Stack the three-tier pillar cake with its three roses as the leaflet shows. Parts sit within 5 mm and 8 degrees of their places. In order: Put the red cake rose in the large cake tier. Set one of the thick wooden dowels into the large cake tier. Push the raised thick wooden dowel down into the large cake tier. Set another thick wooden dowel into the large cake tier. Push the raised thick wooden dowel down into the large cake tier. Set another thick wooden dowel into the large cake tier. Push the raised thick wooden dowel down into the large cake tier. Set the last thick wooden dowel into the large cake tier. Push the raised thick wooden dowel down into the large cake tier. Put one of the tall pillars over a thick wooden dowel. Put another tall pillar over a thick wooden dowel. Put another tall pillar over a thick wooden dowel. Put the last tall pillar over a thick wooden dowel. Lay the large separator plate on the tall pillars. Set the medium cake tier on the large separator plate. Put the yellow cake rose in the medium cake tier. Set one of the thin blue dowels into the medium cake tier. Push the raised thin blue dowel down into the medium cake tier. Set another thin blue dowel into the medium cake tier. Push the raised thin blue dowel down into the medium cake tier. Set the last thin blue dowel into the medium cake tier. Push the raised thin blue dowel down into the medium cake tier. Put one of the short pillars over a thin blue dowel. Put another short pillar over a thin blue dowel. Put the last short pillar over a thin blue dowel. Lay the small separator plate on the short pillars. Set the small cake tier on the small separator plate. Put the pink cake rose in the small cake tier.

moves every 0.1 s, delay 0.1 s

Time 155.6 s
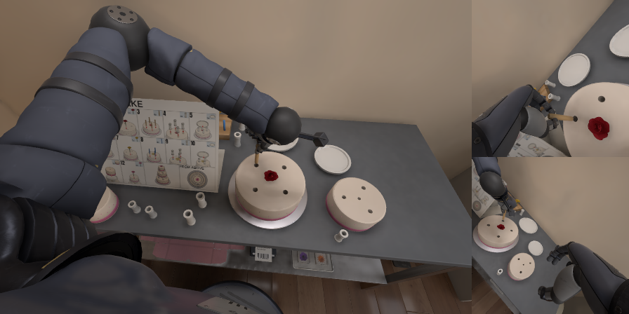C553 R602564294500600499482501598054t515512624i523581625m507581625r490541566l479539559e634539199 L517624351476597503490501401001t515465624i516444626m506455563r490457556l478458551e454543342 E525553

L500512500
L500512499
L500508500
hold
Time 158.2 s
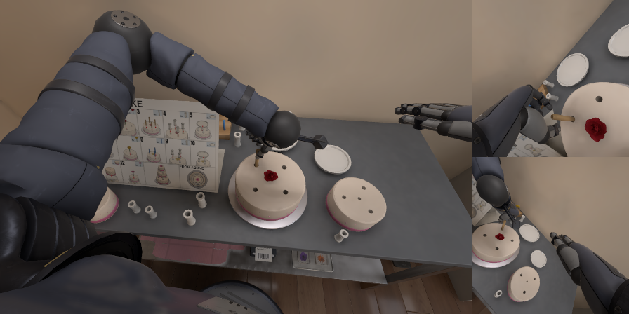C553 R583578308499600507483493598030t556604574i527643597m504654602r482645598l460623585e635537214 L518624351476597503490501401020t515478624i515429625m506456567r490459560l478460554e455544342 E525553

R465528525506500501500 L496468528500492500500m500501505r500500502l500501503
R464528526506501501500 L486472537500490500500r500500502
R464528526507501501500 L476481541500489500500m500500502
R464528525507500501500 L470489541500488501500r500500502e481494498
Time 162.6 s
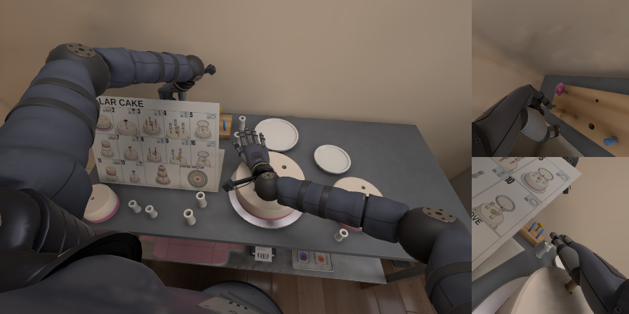C553 R511653362494589545485455588030t556604574i527643597m504654602r482645598l460623585e583593279 L444637410483597481574500433021t515478624i516428626m506456574r490459566l478461559e430556341 E525553

R502526500
R501529500
R501529500
R501524500
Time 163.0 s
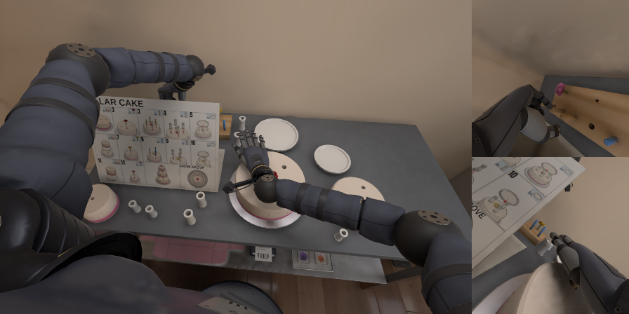C553 R511656362494589545485455588030t556604574i527643597m504654602r482645598l460623585e581596278 L444637410483597481574500433021t515478624i516428626m506456574r490459566l478461559e430556341 E525553

R502524500
hold
hold
R501526501
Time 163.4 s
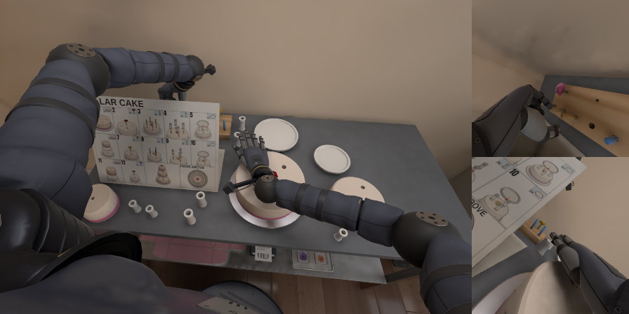C553 R511656362494589544485455588030t556604574i527643597m504654602r482645598l460623585e581596278 L444636410483597481574500433021t515478624i516428626m506456574r490459566l478461559e430556341 E525553

R501528501
R501529501
hold
hold
R501516501e498510493 L500512505499500501500t500495500i499506500
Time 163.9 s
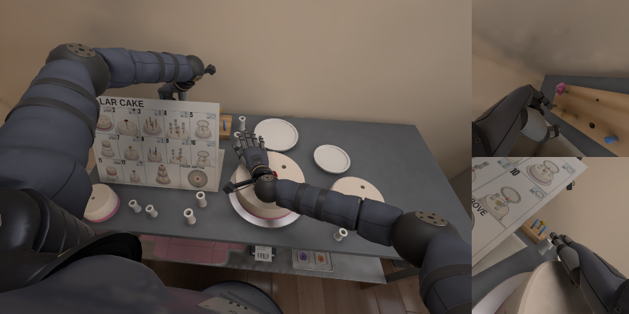C553 R511657363494589545484455588030t556604574i527643597m504654602r482645598l460623585e581596279 L444636410483597481574500433021t515478624i516428626m506456574r490459566l478461559e430556342 E525553

R501503501e503503496 L500520504
R502486502e509498498 L500524503i500506500
R505469499e516489500 L500521501t500496500i501507500
R514459490501501501500e527479498 L501512499t500496500i501507500
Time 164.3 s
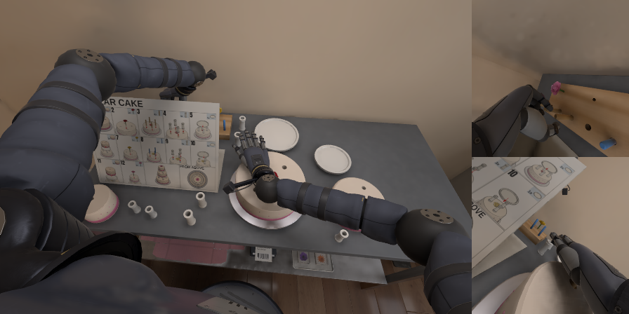C553 R511654360493590544485456588030t556604574i527643597m504654602r482645598l460623585e583594277 L443643409482596480574500433014t515473624i515433626m506456574r490459566l478461559e432559340 E525553

R524460481498500500500e535474494 Lt500496500i500507500
R530463478497500500500e539472490 L501500500t500496500i500507500
R532465478496500500500e538470488 Lt500496500i501506500
R532466477495500500500e537468486 L500501500t500496500i501507499
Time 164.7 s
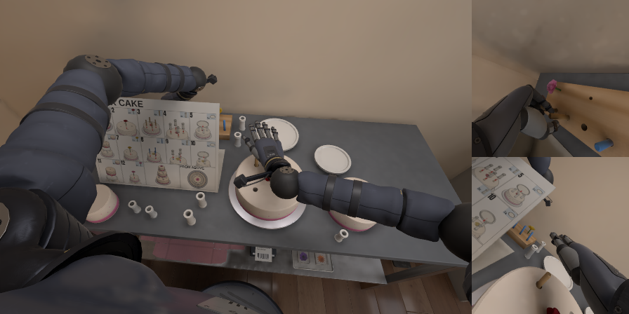C553 R520638354493590543486456589030t556604574i527643597m504654602r482645598l460623585e596584275 L444646410482596480574500433005t515469624i516441626m506456574r490459566l478461559e434561340 E525553

R532467476495500499500e535467484 Lt500499500i501504499
R532467475495500499500e533466481 L499500499t500494498i501508497m500500499r500500499
R533467476494499499500 Lt501488496i502512495m500500497r500500497l501499498
R534468476494499499500 Lt502484495i503514495
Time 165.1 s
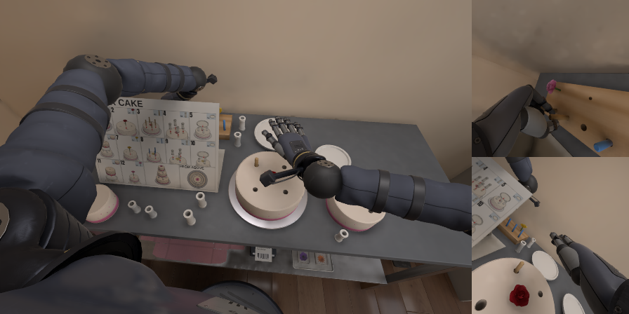C553 R534623344494593537486462592030t556604574i527643597m504654602r482645598l460623585e611570268 L444646409482596480574500433003t515468625i516445626m506456574r490459566l478461559e434561340 E525553

R534469475494500499500 Lm500500497r500500497l501499497
R533469475493500499500e526462469 Li502514495m500500497r500500497
R533468475493500499500e522462467 Lm500500497r500500497l500500498e500500500
R534468475494500499500e520465462 Lm500500497r500500497l500500498
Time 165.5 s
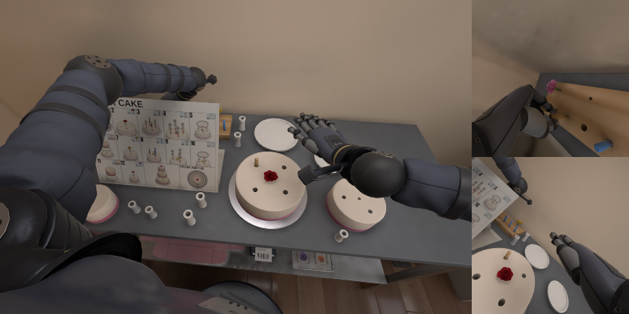C553 R548610333495595529486470594030t556604574i527643597m504654602r482645598l460623585e623556256 L443646409482596480574500433001t515467624i518445626m506456570r490459563l479460556e434561340 E525553

R534469475494500499500
R534470475494500499500 Lm500500497r500500497l500499498
R534470475494500499500
R534470476494500500500
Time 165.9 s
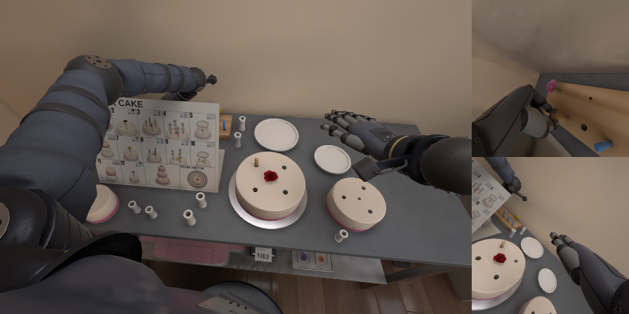C553 R563597322496598521485478597030t556604574i527643597m504654602r482645598l460623585e631543238 L444646409482596480574500433001t515467624i517445626m506456567r490459560l479460554e434561340 E525553

R534470476494500500500 Lm500499497r500499498l500499498
R535470475494500499500
R535470474494500499500e502493458
R534471474494500499500 Lt503486495r499499499
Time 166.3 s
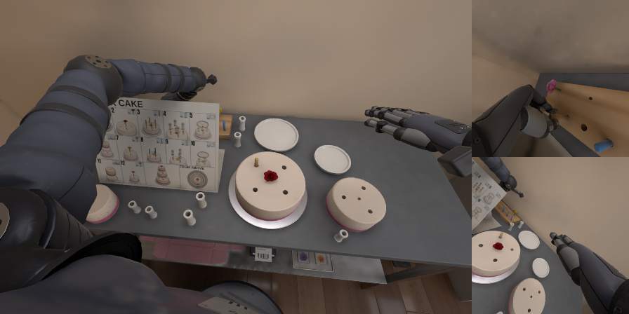C553 R577584311497599514485486598030t556604574i527643597m504654602r482645598l460623585e634538219 L444646409482596480574500433002t515467624i517445626m506455563r490459557l478459552e434561340 E525553

R534471475495500499500
R535471475495500499500
R534473475495500500500
R529479479496500500500
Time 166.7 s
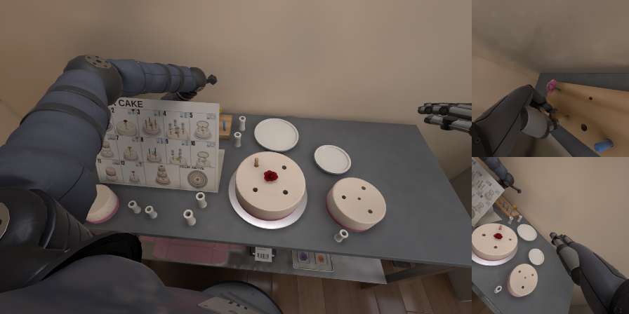C553 R592571300498600507485493599030t556604574i527643597m504654602r482645598l460623585e634538203 L444646409482596480574500433002t516467624i517445626m506455563r490458556l478458551e434561340 E525553

R523485484
R513492491
R504497497499500499500
hold
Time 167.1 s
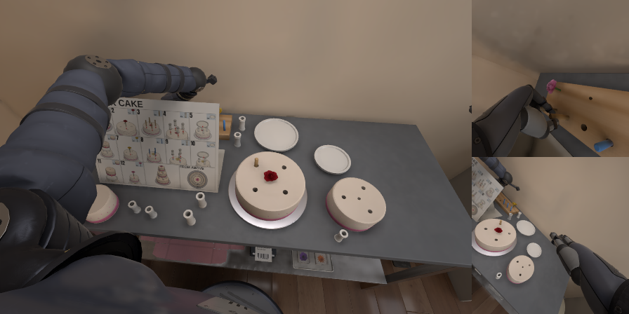C553 R602564293498600503485496599030t556604574i527643597m504654602r482645598l460623585e633541196 L443646409482596480574500433002t516467624i517445626m506455563r490458556l478458551e434561340 E525553

hold
R500501500 L500487500
L502474501
L509468506500502500500
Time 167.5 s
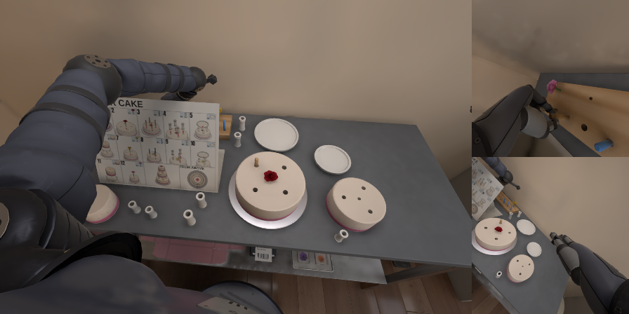C553 R602564293498600503485497599030t556604574i527643597m504654602r482645598l460623585e634540196 L444645409482596480574500433002t516467624i517445626m506455563r490458556l478458551e433560340 E525553

L517470510500505500500
L528469513500508500500
L537467513500511500500
L543466508500513500500e519483504
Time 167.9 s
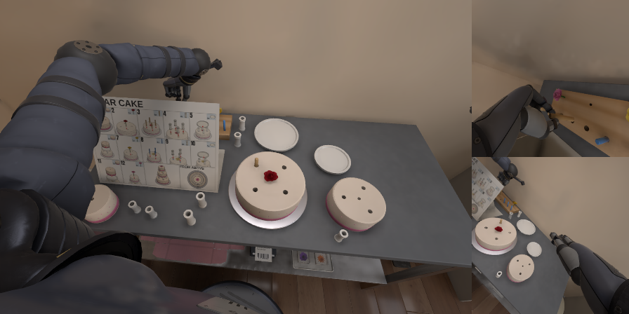C553 R602564293499600503485497599030t556604574i527643597m504654602r482645598l460623585e634540196 L451631413481596482570500428001t516466624i517445626m506455563r490458556l478458551e435555341 E525553

L544467500500514500500e515480503
L545469493500514500500
L544471487500515500500
L545474482500516500500
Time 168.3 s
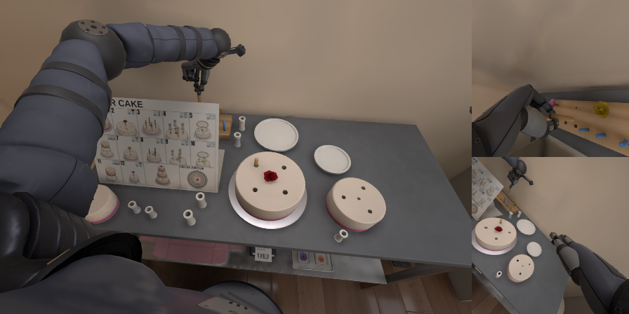C553 R602564293498600503485497599030t556604574i527643597m504654602r482645598l460623585e633540196 L469617414478596486554500416001t516466624i517445626m506455563r490458556l478458551e441547342 E525553

L544475478500516500500e504481498
L543477474500516500500
L542479470499517500500
L540482467499517500500t500487496i502515494r500499499
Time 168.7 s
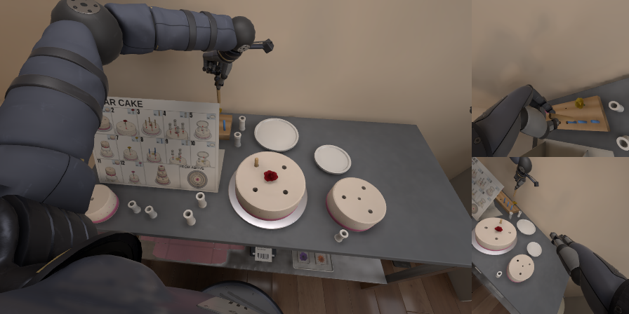C553 R602564293498600503485497599030t556604574i527643597m504654602r482645598l460623585e634540196 L488606405475596492532501405001t516466624i517445626m506455563r490458556l478458551e443539341 E525553

L538485464500517500500e504487498
L537488461500517499500e503485497
L535490458499517500500
L533493456499517500500
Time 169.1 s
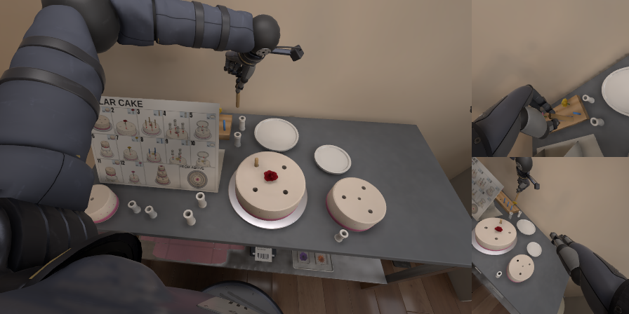C553 R602564293498600503485497599030t556604574i527643597m504654602r482645598l460623585e634540196 L505599390474596499507501400002t515467624i516445626m506455563r490457556l478458551e444534340 E525553

L530497454499517500500
L526501452500517500500e506494499
L522505450500517500500e507495499
L517511449499516500500e507499500
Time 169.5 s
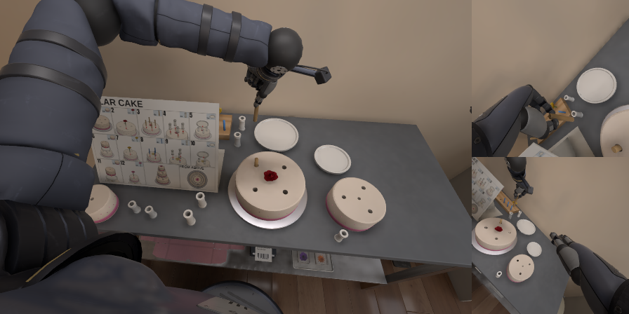C553 R602564293498600503485497599030t556604574i527643597m504654602r482645598l460623585e634540196 L517598371474596506482501402002t515467624i516445626m506455563r490457556l478458551e447531340 E525553

L512516449499515500500e506502501
L505522451499514500500e505506502
L498528453499514500500e503511503
L491532457499513500500e500515504
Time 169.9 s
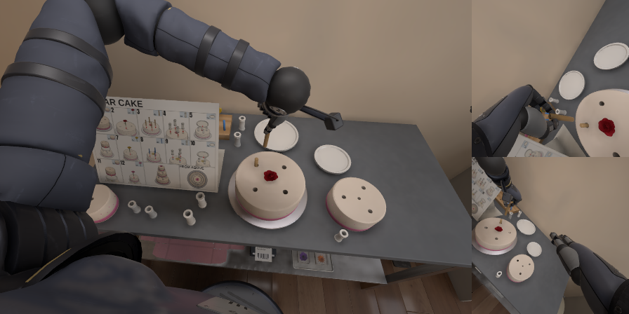C553 R602564293498600503485497599030t556604574i527643597m504654602r482645598l460623585e633540196 L523604349475596511460500409002t515467624i516445626m506455563r490457556l478458551e450531340 E525553

L486534462500512500500e499517504
L484531471500509499500e497517503
L486525480499507500500
L492514489499504500500
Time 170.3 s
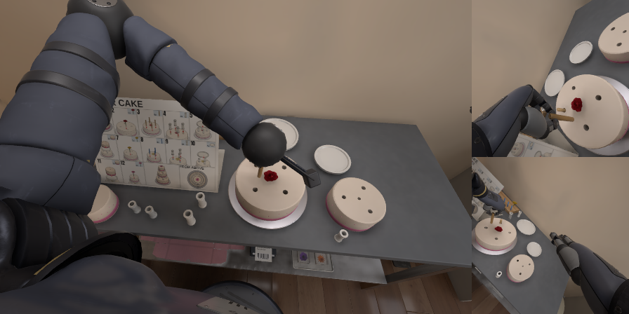C553 R602564293498600503485497599030t556604574i527643597m504654602r482645598l460623585e634540196 L518618333478596515444501417002t515467624i516446626m506455563r490457556l478458551e450538342 E525553

hold
L499500500
hold
hold
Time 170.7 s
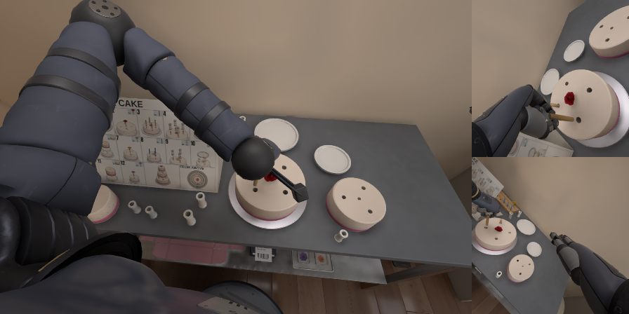C553 R602564293498600503485497599030t556604574i527643597m504654602r482645598l460623585e634540196 L516622330479596516441500419002t515467624i516446626m506455563r490457556l478458551e449541342 E525553

L500500500
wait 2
L500502498499500498500
L499505497499500497500
L498509497499500497500
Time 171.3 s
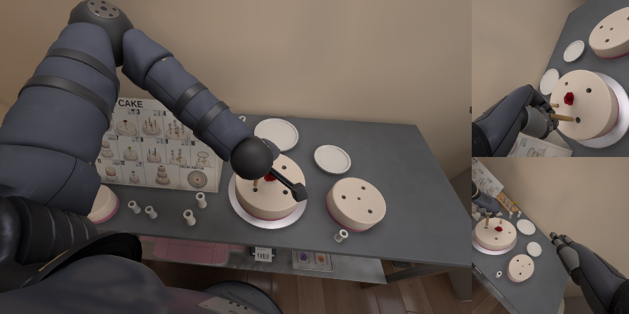C553 R602564293498600503485497599030t556604574i527643597m504654602r482645598l460623585e633540196 L516622330480597515441500419002t515467624i516446626m506455563r490457556l478458551e448541342 E525553

L499511498499500497500
L500513499
L500513500
L500509500
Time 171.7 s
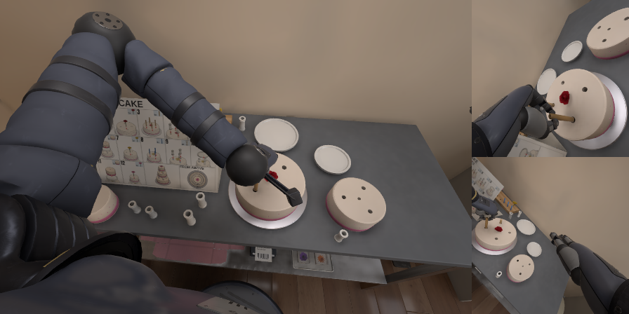C553 R602564293498600503485497599030t556604574i527643597m504654602r482645598l460623585e634540196 L516627329483598514441501419002t515467624i516446626m506455563r490457556l478458551e447545342 E525553

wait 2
L499501500t501493498i501507497
Lt500501500i500501500
L500500500t500502500i500499500
L500499500t500503500i500497500
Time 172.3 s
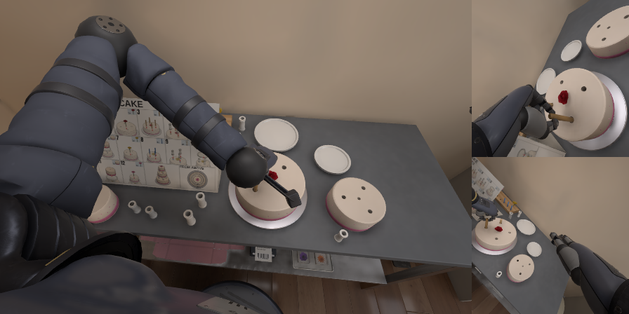C553 R602564293498600503485497599030t556604574i527643597m504654602r482645598l460623585e634540196 L515628329483598514441501419003t515468624i516444626m506455563r490457556l478458551e447547342 E525553

L500498500t500503500i499497500
R499500502 L500496499t500507500i499489499m500500502r500501502l500501501
R497503512501499500500 L500490499t500510500i499486499m500503504r500503503l500501503e500491499
R494508523502498501500 L501483502500499500500t500506500m500500505r500502506l500501503e497485499
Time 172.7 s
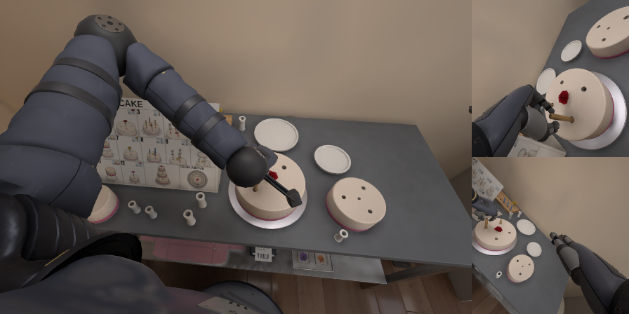C553 R602564294498600503485497599030t556604574i527643597m504654602r482645598l460623585e634540196 L516627329483598514441501419011t515473624i515438625m507455564r490458557l478459552e447546342 E525553

R484516529503497501500e502491523 L506478510500497500500m500502506r500501504l501502506e499484497
R473522531504497500500 L512476520500494500500m500500506l500500503e502484498
R466525530505497500500 L514476532500491500500m500500506r500500502l500499503e502484498
R463527527505496501500 L512477542500489501500r500500502l500500502e500487498
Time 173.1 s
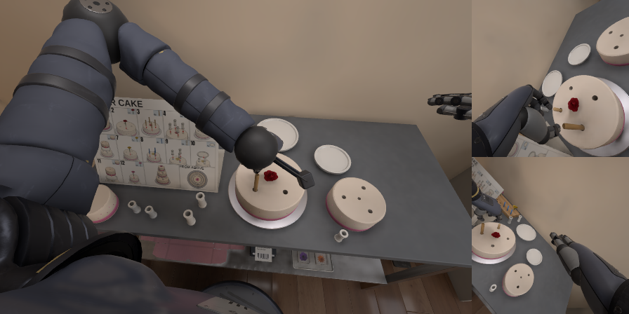C553 R594572306498600507481493598030t555604574i527643597m504654602r482645598l460623585e634537206 L519618335483598513447501415020t515478624i515429625m507457571r490460561l478460557e447540342 E525553

R462527524505495502500 L505481548500488501500r500500502l501500502e496490498
R461527523505495502500 L497486551500487500500r500500502e493494498
R460527522506496501500 L488491552500486500500r500500502l501500501
R459528520506496501500 L482496551500485500500r500500502l500501501
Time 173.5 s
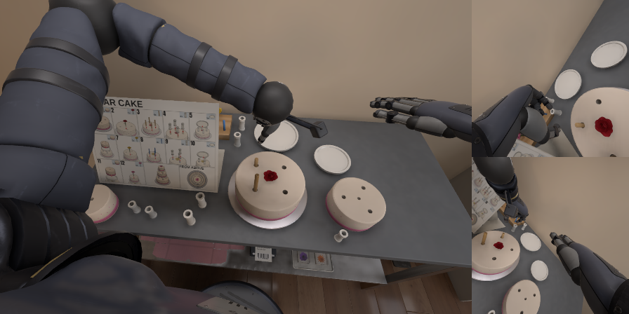C553 R577583317495599514475485596030t555604574i527643597m504654602r482645598l460623585e634536220 L520610356480598509463501407020t515478624i515429625m507456574r490460564l479460559e445535341 E525553

R459528519506495502500 L477500549500484500500
R460528518506494502500 L474503547501484501500r500500501
R460528517506495502500 L471506544501483501500e493505500
R460528516506495502500 L468507543500483501500e494504500
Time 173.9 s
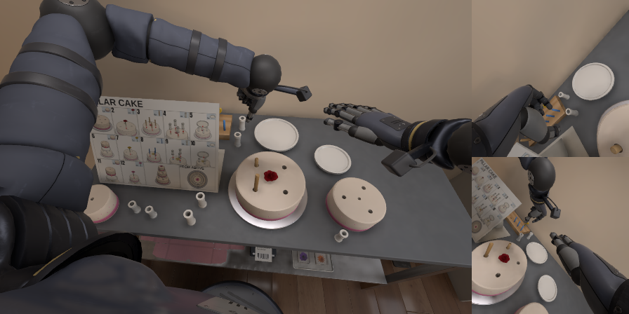C553 R560595325491597521468477592030t555604574i527643597m504654602r482645598l460623585e631541237 L510611376477597503486500401020t515478624i515429625m507456574r490460566l478461560e441537341 E525553

R460529515507495502500 L466508541500483500500e494506500
R460529515507495502500 L464510539500483500500e493509500
R460530513506495502500 L462512537501483501500e496511501
R460530513506495502500 L461513535501483501500e497511501
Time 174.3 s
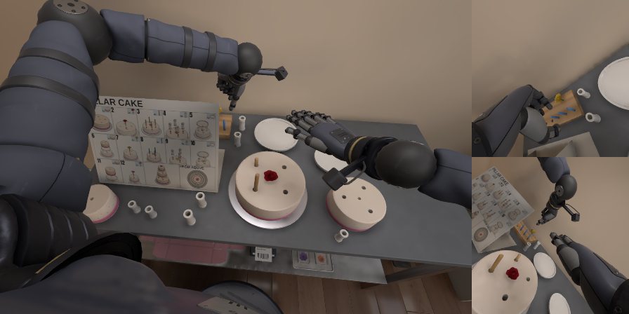C553 R542607332487595529462468587030t555604574i527643597m504654602r482645598l460623585e626554252 L495614393477597497512499401020t515478624i515429625m507456574r490460566l478461560e438540341 E525553

R460531511505495503500 L460514532500483501500e498511501
R460532510505495503500 L458515530500483501500e499512501
R460532507505496502500 L457515528500483500500e499513501
R461534504505496502500 L456516525500484500500e499514501
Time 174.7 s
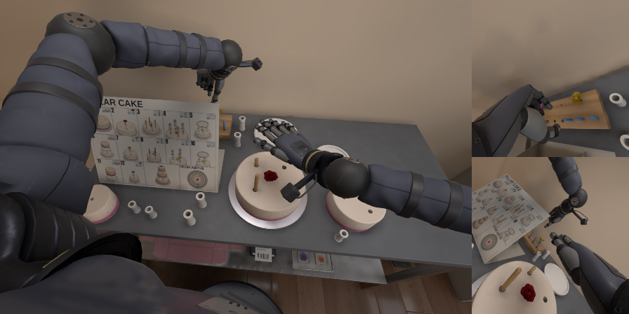C553 R525621337481592534457461581030t555604574i527643597m504654602r482645598l460623585e616570262 L477621407477597491536500407020t515478624i515429625m507456574r490460566l478461560e437545341 E525553

R462534501505496502500 L454516522500484501500e498515500
R464535497504497502500 L452517518500485501500e497515500
R472531492503498502500e485524500 L451518512500486501500e494513499
R482525489503498502500e487527492 L450518507501486501500e491513498
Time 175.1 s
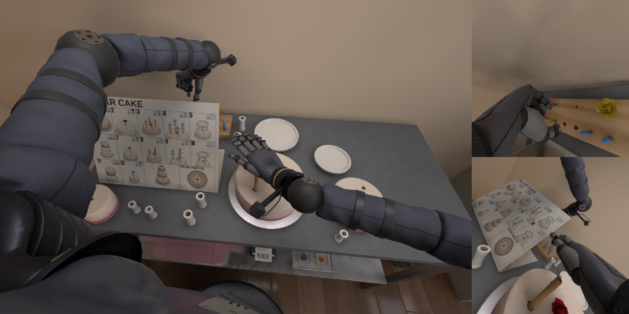C553 R509636337477589538455455577030t555604574i527643597m504654602r482645598l460623585e605588266 L458628416480597485557499418020t515478624i515429625m507456574r490460566l478461560e436551341 E525553

R492513493e493521489 L451517498500487500500e484510496
R498505496e497510494 L454516490500488500500e478507494
Re500501500 L461512485500490500500e476503493
L472510484500493501500e479501493
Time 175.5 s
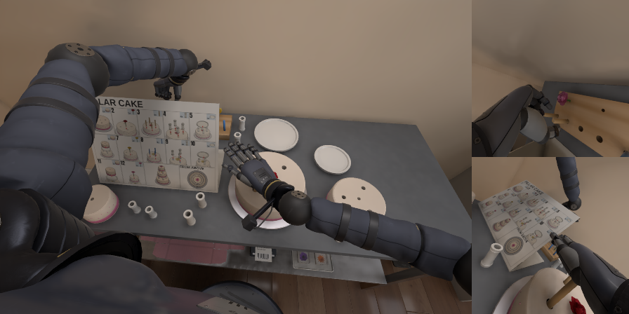C553 R505641335475588540454453575030t556604574i527643597m504654602r482645598l460623585e601596263 L437636414483597481571499430020t515478624i515429625m507456574r490460566l478461560e430556340 E525553

L486505489e487500496
L496501496500499500500e496499499
hold
hold
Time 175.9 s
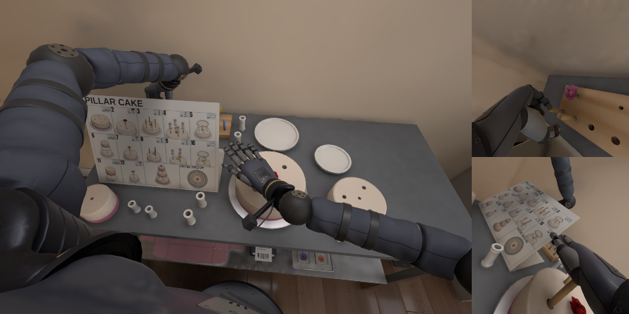C553 R506640335475588540454453575030t555604574i527643597m504654602r482645598l460623585e601596264 L432637410483597481575499433020t515478624i515429625m507456574r490460566l478461560e424556338 E525553

hold
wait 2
R500500500
hold
hold
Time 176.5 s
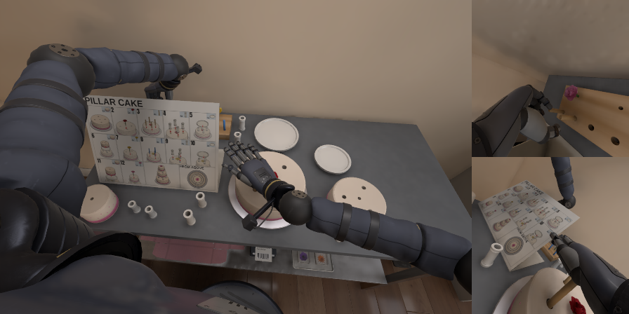C553 R506640335475588540454453575030t555604574i527643597m504654602r482645598l460623585e601596264 L432637411483597481575499433020t515478624i515429625m507456574r490460566l478461560e424555338 E525553

R500505500
R501511500
R501516500
R501518500
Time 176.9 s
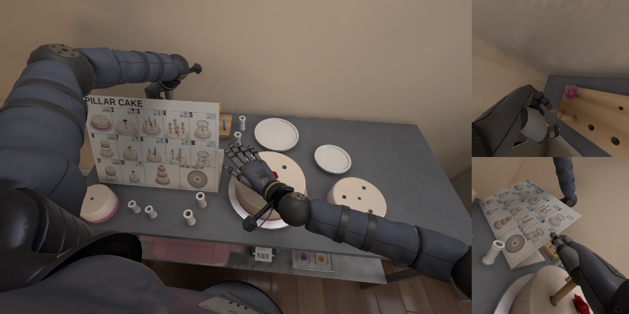C553 R506643335475588540454453575030t555604574i527643597m504654602r482645598l460623585e601597263 L432637411483597481574499433020t515478624i515429625m507456574r490460566l478461560e424555338 E525553

R500520500
R500525500
R501526499
R502527500
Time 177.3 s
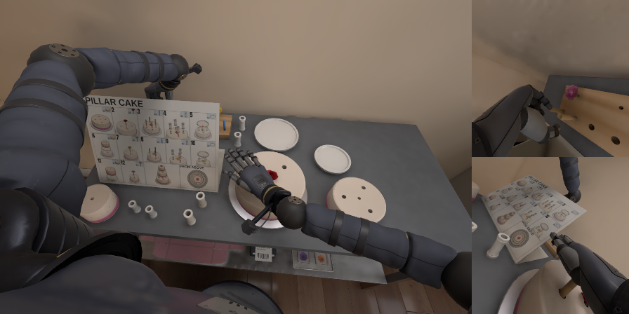C553 R506650336476588540453453575030t556604574i527643597m504654602r482645598l460623585e599601261 L432637411483597481575499433020t515478624i515429625m507456574r490460566l478461560e424556338 E525553

R501527499500500501500
R501527499
R500525500
R501523500
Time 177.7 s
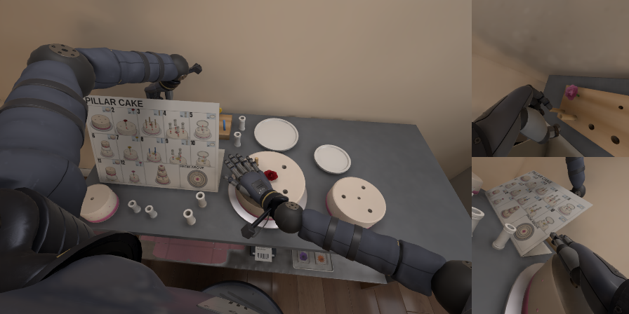C553 R506656336476588540453453575030t555604574i527643597m504654602r482645598l460623585e596605259 L432637411483597481575500433020t515478624i515429625m507456574r490460566l478461560e424556339 E525553

R501524500
hold
hold
hold
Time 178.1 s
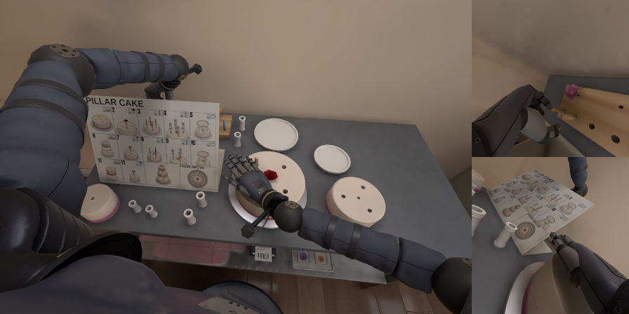C553 R506656336478589539452455575030t555604574i527643597m504654602r482645598l460623585e596605261 L432637411483597481575500433020t515478624i515429625m507456574r490460566l478461560e424556339 E525553

R500510501e498509491 L501510503t500497500i500502500
R500495501 L502518504499500501500t500496500i500503500
R501476503501501504500 L502523504
R504457501501502503500 L502520502t500496500i500503500
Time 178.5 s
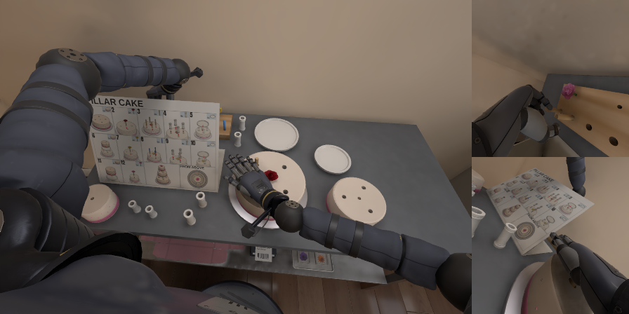C553 R506654335477590538452456576030t556604574i527643597m504654602r482645598l460623585e598602261 L432642411483596480575500433016t515475624i515430625m507456574r490460566l478461560e426557338 E525553

R512449494499503501500 L500511498i500503500
R519451490497503500500e525463505 Lt500497500
R526455488496503498500e528459502 Lt500497500i500503500
R530458488496504498500e528459497 Lt500497500i500503500
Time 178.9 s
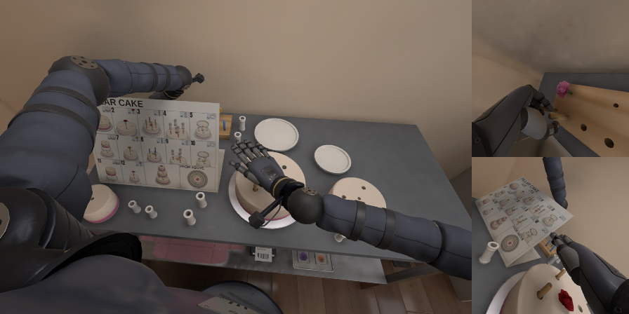C553 R512634333478590537456457579030t555604574i527643597m504654602r482645598l460623585e605591263 L432646411483596480575500433012t515471624i515433625m507456574r490460566l478461560e428561339 E525553

R532460486495504498500 Lt500497500
R534461485495504498500 Lt500497500i500503500
R536463484495505497500 Lt500497500i500503500
R537465484494505497500 L500500500t500497500
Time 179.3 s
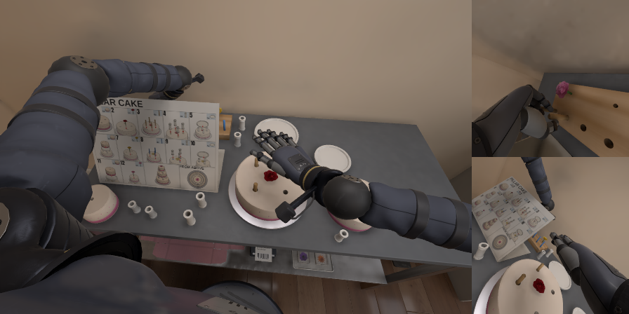C553 R526617326483593532460464584030t556604574i527643597m504654602r482645598l460623585e617574259 L432646411483596480575500433006t515468624i515436625m507456574r490460566l478461560e428561339 E525553

R537466485494505498500e523457476 Lt500497500i500503500
R538467485494505498500 Lt500497500i500503500
R539468484494505498500 Lt500497500i500503500
R540468483494505498500 Lt500496500i501504500
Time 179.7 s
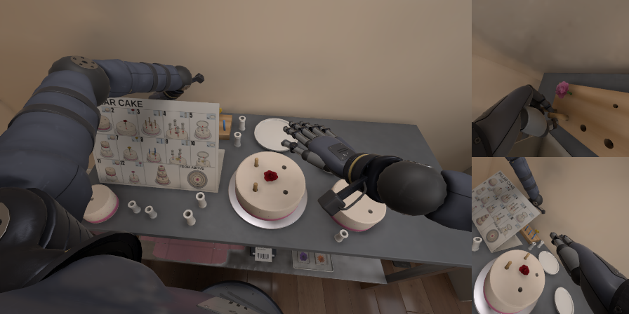C553 R543603319489596526466472590030t556604574i527643597m504654602r482645598l460623585e627558249 L432646411483596480575500433002t515465624i515439625m507456574r490460566l478461560e428561339 E525553

R540468483494505498500 Lt500497499i500503499
R540469483493505498500 Lt501492497i502509497m500500497r500500497l501500498
R540471483493505498500 Lt501487495i502513495
R541471483494505498500 Lm500500497r500500497l501499497
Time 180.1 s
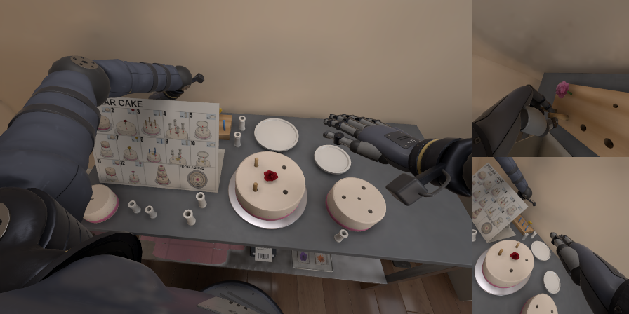C553 R560589311493598518472481594030t555604574i527643597m504654602r482645598l460623585e633545231 L432646411483596480575500433000t515464624i516441625m507456573r490460564l479461559e428561339 E525553

R541472483494505499500e503488461 Lt501487496m500500497r500500497
R542472483494504499500e502492462 Lm500500497l501500498
R542473482494504499500e500495465 Lm500500497r500500497l500500498
R542473482494504499500 Lm500500497r500500497l500500498
